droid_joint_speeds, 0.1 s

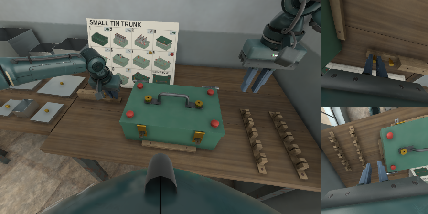R joints 93 56 -76 110 -82 105 -117, 418 -250 1021, 0 0 -100, 14 99 0, 19. L joints 87 39 -103 84 79 -64 41, 575 208 839, 26 -3 -97, 14 99 0, 11. Torso joints 357. Base. Head 0 48. Camera 108 0 1283, 67 0 -74, 0 -100 0

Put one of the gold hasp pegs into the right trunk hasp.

[0.00, 0.00, 0.00, 0.00, 0.00, 0.00, 0.00, 0.83, 0.17, 0.05, 0.10, 0.09, 0.11, -0.22, -0.03, 1.00, 0.000, 0.000, 0.000, 0.00, 0.00, 0.00]
